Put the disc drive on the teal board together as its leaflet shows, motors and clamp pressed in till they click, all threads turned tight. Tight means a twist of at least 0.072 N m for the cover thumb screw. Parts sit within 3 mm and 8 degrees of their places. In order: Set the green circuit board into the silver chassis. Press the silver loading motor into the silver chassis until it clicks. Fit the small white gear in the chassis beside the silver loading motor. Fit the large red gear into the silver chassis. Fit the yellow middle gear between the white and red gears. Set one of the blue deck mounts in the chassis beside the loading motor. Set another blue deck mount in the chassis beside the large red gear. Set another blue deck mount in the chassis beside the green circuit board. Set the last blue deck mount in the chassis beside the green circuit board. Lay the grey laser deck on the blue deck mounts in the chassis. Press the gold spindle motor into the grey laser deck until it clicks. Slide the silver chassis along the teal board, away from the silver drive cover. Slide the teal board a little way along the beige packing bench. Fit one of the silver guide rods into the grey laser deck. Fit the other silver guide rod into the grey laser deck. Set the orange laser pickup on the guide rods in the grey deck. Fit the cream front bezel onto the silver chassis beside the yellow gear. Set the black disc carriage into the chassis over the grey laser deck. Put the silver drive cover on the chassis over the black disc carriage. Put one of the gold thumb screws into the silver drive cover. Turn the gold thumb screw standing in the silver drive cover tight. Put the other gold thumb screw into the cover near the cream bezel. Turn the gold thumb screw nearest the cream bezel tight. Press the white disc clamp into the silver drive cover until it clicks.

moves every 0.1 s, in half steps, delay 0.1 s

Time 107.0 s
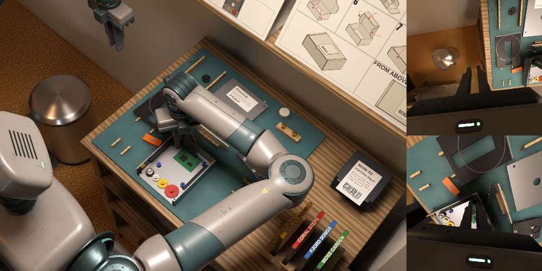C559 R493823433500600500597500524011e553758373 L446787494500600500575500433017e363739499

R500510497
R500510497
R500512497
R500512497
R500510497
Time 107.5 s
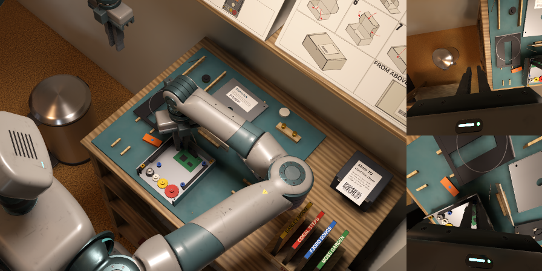C559 R493825433500600500597500524011e553760373 L446787494500600500575500433017e363739499

hold
hold
R500502497500500500510
R500502497500500500504
R502500499 L500498497
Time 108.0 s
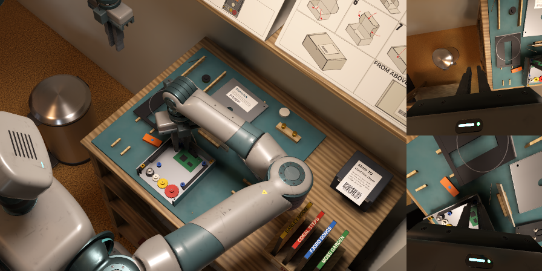C559 R493826433500600500597500524015e553760373 L446787494500600500575500433017e363739499

R500478497e498480504
R502448499 Le506500500
R506414498
R513394497500504500500
R546424492498522501500
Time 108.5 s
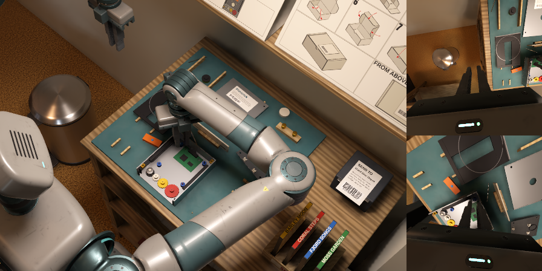C559 R494814433500600500597500524015e553751372 L446787494500600500575500433017e363739499

R586468490497546503500
R616506488497564505500
R625522486497574505500
R625524486497576505500
R623526487498576504500
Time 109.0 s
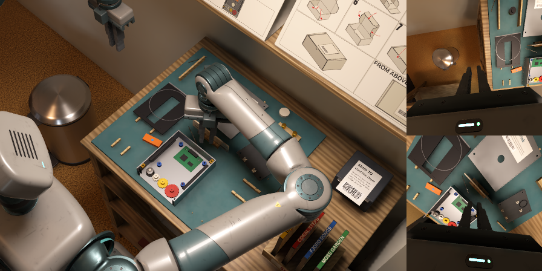C559 R516813431496600498598503480015e561751359 L446787494500600500574500433017e363739499

R624526489498576504500
R624526489498576504500
R626526488500576506500
R622526489501574504500
R604526490501558502500
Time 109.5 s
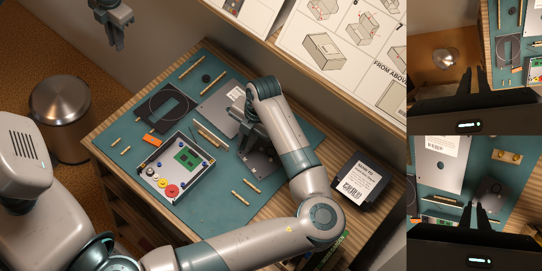C559 R543819428492600501571506430015e567756345 L446787494500600500575500433017e363739499

R582528491501536502500
R550520494500518500500
R524510498
hold
hold
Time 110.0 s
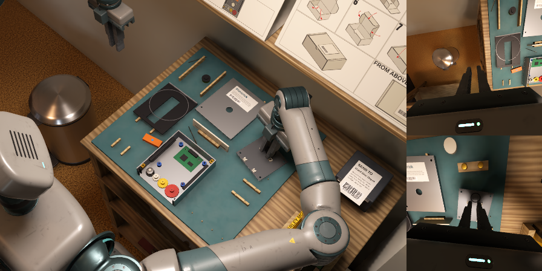C559 R554823428491600502558507419015e568759341 L446787494500600500575500433017e363739499

hold
hold
hold
R497498500
hold
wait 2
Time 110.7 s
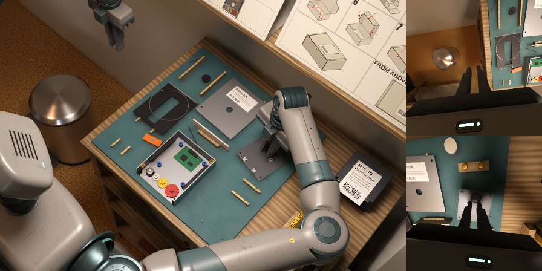C559 R554823428491600502558507419015e568759341 L446787494500600500575500433017e363739499

R499498498500500500540
R499498498500500500540
R499498498500500500531
hold
hold
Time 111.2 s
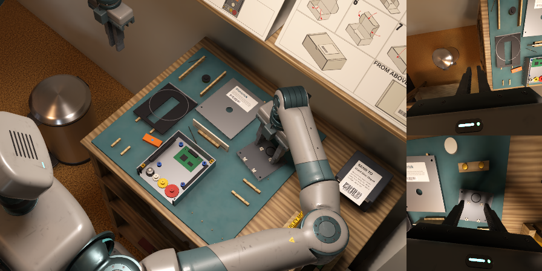C559 R554823428491600502558507419061e567759342 L446787494500600500575500433017e363739499

R499500496502498499500
R499504496
R499508496
R499512496
R500512497
R499512498e498504504
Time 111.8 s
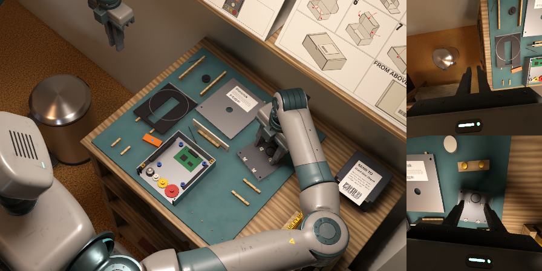C559 R554825427492600502559507420061e568760341 L446787494500600500575500433017e363739499

R499508498e498502504
Re498500504
hold
hold
hold
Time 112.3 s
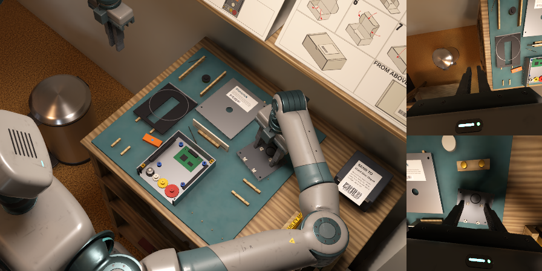C559 R554826427492600502559507420061e568760341 L446787494500600500575500433017e363738499

R500498497502500499460
R500498497502500499460
R499498498500500500490
R499498498500500500490
R497496500500500500490
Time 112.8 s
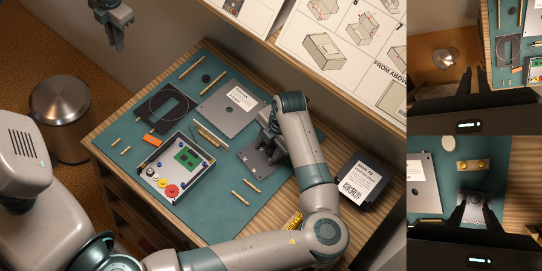C559 R554826427492600503559507420051e568760341 L446787494500600500575500433017e363738499

R487478498
R475458495500494500500
R455454491500462500500
R440464485500424497500
R430476483500394497500
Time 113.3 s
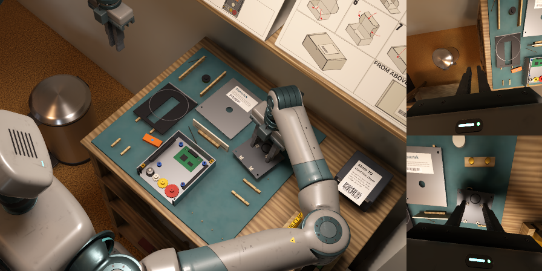C559 R548820426492600502573507432051e567757342 L446787494500600500575500433017e363738499

R430480483500384497500e492488528
R429480484500382497500e492484528
R430480483500382497500
R430482483502380499500
R430482486502380499500
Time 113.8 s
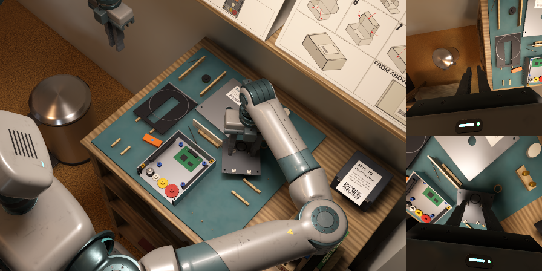C559 R533816423496600497599504514051e566754347 L446787494500600500575500433017e363738499

R430482486502380499500
R430482486502382499500e489490530
R430480486503382500500e489486527
R430480486503380500500
R430482486504380502500
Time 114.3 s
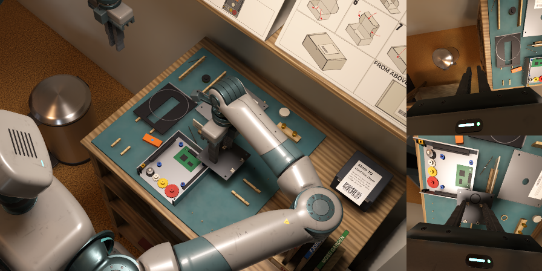C559 R517812421501600497551503586051e564752353 L446787494500600500575500433017e363738499

R429482487503380503500
R429482487503382503500
R427482486501382502500
R427482486503382503500
R429484487503384503500e481498537
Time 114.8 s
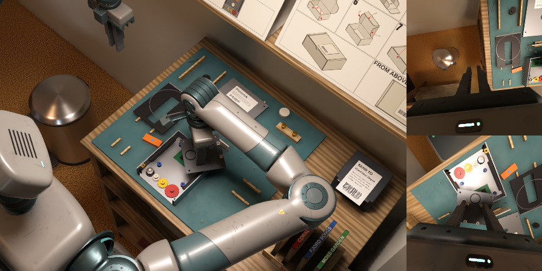C559 R502809418501600499464501593051e561752360 L446787494500600500575500433017e363738499

R436508486503406503500e483512533
R446538488501434502500e485528529 Le506502500
R464566491500466503500
R482570494
R495552497
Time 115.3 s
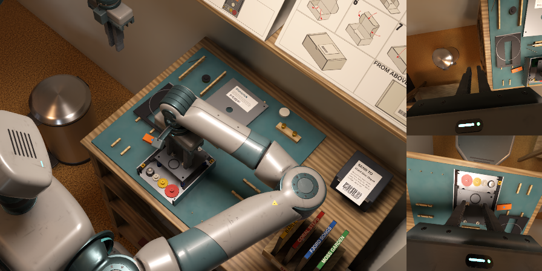C559 R492817417500600500426500567051e558758365 L446787494500600500575500433017e363738499

hold
R500506497502500499500
hold
hold
hold
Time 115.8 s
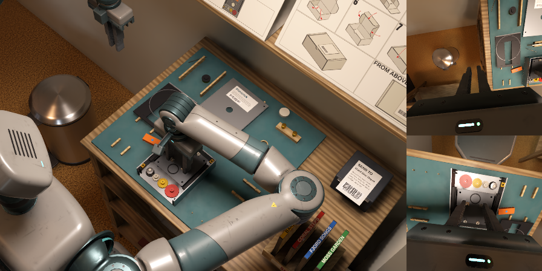C559 R492820417500600500426500567051e558760365 L446787494500600500575500433017e363738499

hold
hold
R500498497
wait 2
R502500499
R503502500
R501506502500502500500
R500508500
R499510498
R500512497
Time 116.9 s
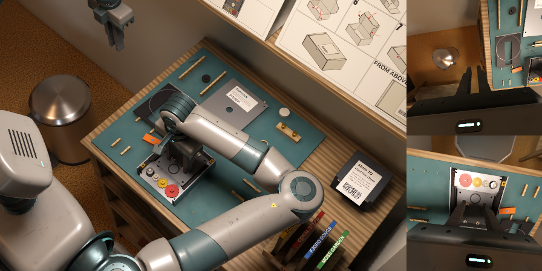C559 R492822417500600500426500567051e558761365 L446787494500600500575500433017e363738499

R500512497
R500512497
R500510497
hold
hold
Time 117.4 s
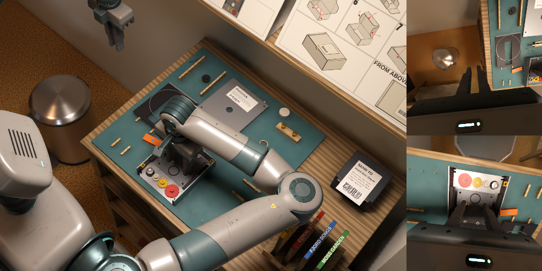C559 R492824417500600500426500567051e558763365 L446787494500600500575500433017e363738499

R500498497
hold
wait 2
R500498497500500500510 L500496497500500500520
R500498497500500500505
hold
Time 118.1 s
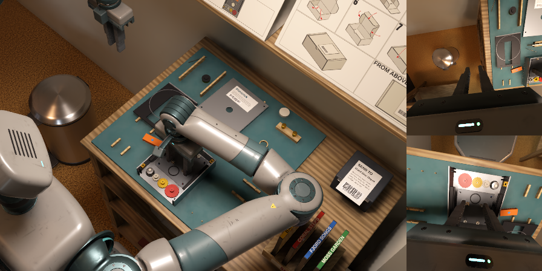C559 R492824417500600500426500567056e558763365 L446787494500600500575500433037e363738499

hold
L500500497
R508480494 L510514497500492500500
R518456487 L524538498500482500500
R539436475502518499500 L543566498500468500500
R560432460500544500500 L554588499500456500500
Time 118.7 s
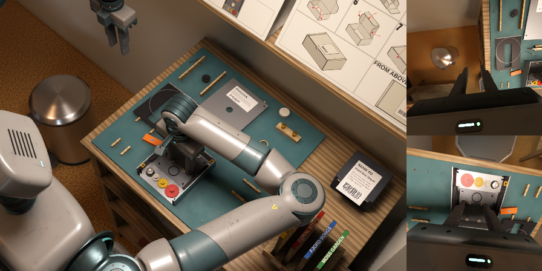C559 R495819416500600500427500569056e559759362 L449792494500600500580500440037e366741499

R574436451500578500500 L565600500500450500500
R578444447500602500500 L574600500500448500500
R577450448500618500500 L587588500502446499500
R575452447500624500500 L599570502502446499500e595528498
R575452447498626501500 L612548502502446499500
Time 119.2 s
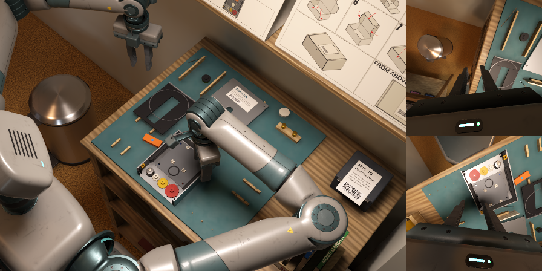C559 R511807405500600501492499600056e567751343 L466813494500600499597500476037e382749500

R577452448498628501500e519460408 L622528504502448499500
R575452449498628501500 L628516502502448499500
R575452449499626498500 L628512502502448499500
R574452451499626498500 L628510502502448499500
R575454449499626498500 L626510503502450499500
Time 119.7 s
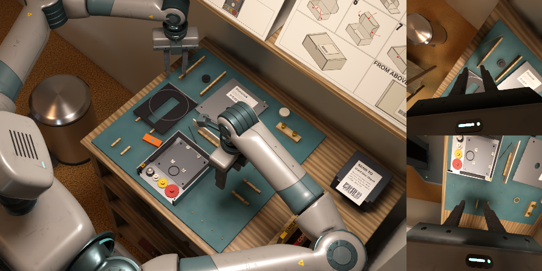C559 R527796394500600500577500564056e570743322 L493818495499600499599501515037e408752495

R577456448500628500500 L613514504502462499500
R577462448500626500500 L592518503
R578466447500626500500e497486419 L558514503
R578474447498626501500e494484421 L527506501
R572478452498616501500e493488433
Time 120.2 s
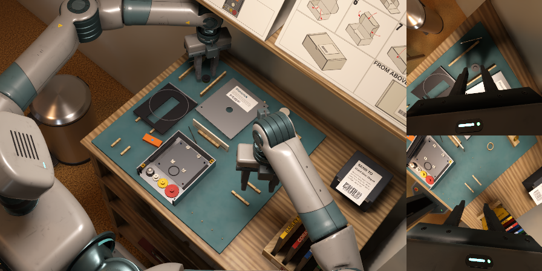C559 R545789383500600501597500475056e570739304 L511821496499600499595501531037e427753488

R562484458499598498500
R542490472499566498500
R521494485499534498500
hold
hold
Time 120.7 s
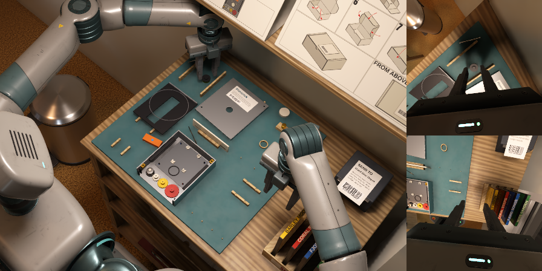C559 R554787377500600500574500433056e569739296 L512822496500600500595500531037e426753488

L497498500
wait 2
R496498501 L497498500
R494498502 L496498501
hold
L496498501
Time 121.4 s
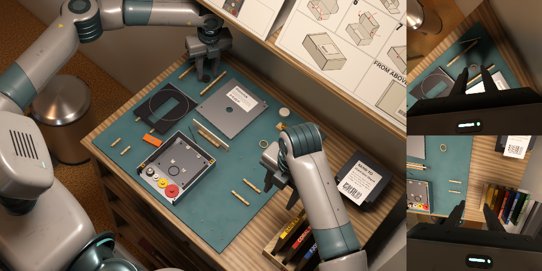C559 R553787377500600500575500433056e569739296 L511822496500600500595500531037e426753488

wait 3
L497502500502500499500
L497504500
L496508498
L497510500
L497512500
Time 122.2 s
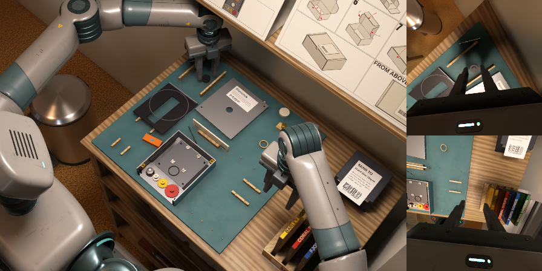C559 R553787377500600500575500433056e569739296 L511823496500600500595500531037e426754488

L497512500
L499510498
L497510500
L497510500
L497510500
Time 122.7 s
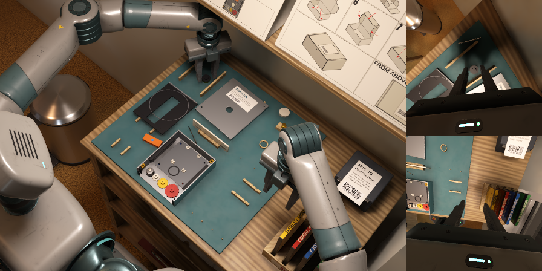C559 R553787377500600500575500433056e569739296 L511825496500600500595500531037e426755488

hold
hold
L497500500
hold
hold
L497498500500500500463
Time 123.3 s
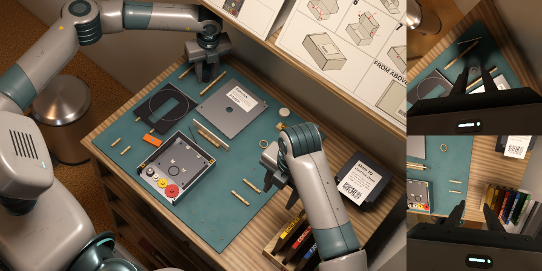C559 R553787377500600500575500433056e569739296 L511827496500600500595500531037e426756488

hold
hold
hold
L499488498
L497462497
L493438485499498498500
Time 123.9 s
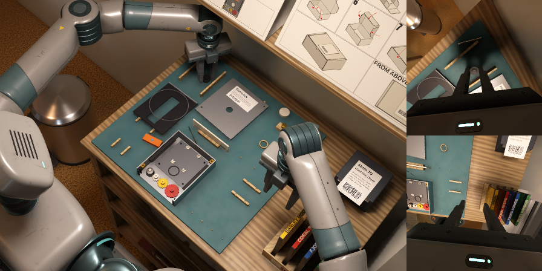C559 R553787377500600500575500433056e569739296 L511826496500600500595500531026e426755488

L483438449499494498500
L472454411500488500500
L463476382500482500500
L461486371498480501500
L460492366498478501500
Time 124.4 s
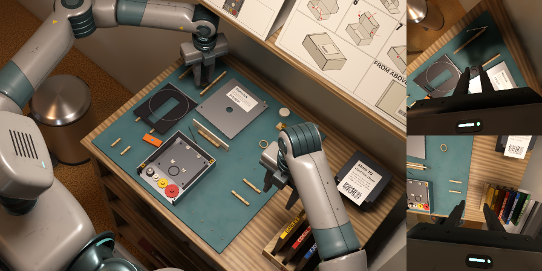C559 R553787377500600500575500433056e569739296 L507816481501600501593499538026e421750490

L461494365498478501500
L460494363497476500500e507494496
L460494363497476500500e515492493
L459494365497476500500
L460496363497478503500
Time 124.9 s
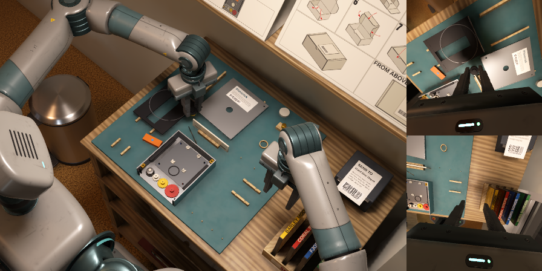C559 R553787377500600500575500433056e569739296 L499815452501600501585499553026e423749489

L460496363497478503500
L460494363498478501500
L461494365498478501500
L463502376497480500500
L472528411
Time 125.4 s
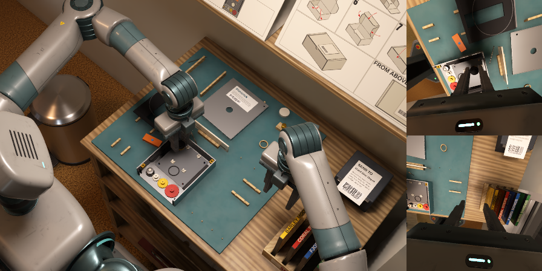C559 R553787377500600500575500433056e569739296 L491815423500600501575500566026e434748483

L482544447
R496498501 L489538478
L495518491500500500500
hold
hold
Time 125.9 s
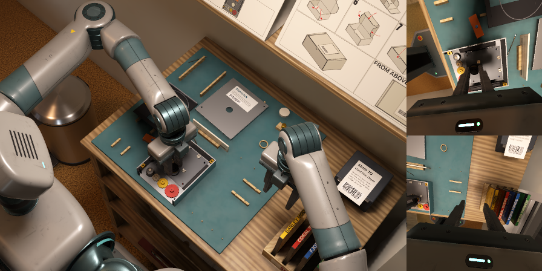C559 R553787377500600500575500433056e569739296 L488821413500600500572500569026e437752481

L498498501
hold
L497502503
L497504500
L497508500502498499500
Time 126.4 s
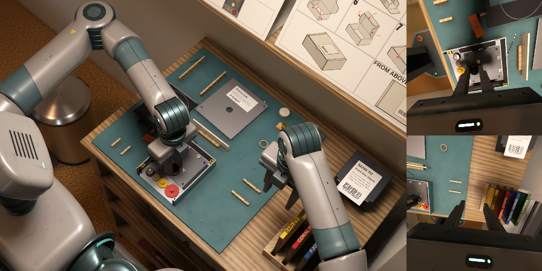C559 R553787377500600500575500433056e569739296 L488821414500600500572500569026e437752481

L497510500
L497510500
L497510500
L497510500
L497514500
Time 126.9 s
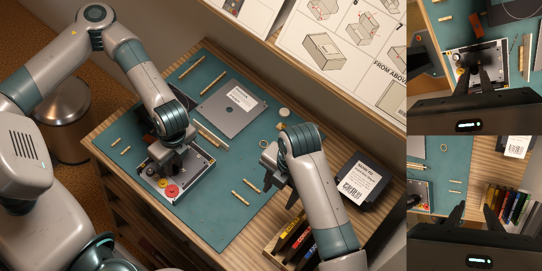C559 R553787377500600500575500433056e569739296 L488823414500600501572499570026e437753481

L497518500
L497522500e502508499
L497524500
L497526500
L497526500
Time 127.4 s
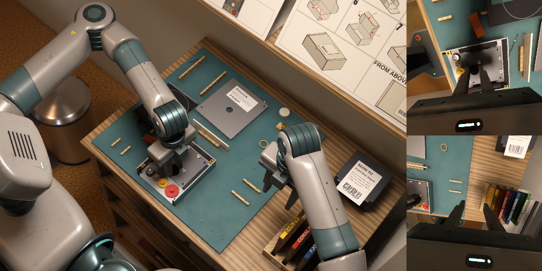C559 R553787377500600500575500433056e569739296 L488823413501600501572499570027e437752481

hold
hold
L498500501500500500500
hold
hold
hold
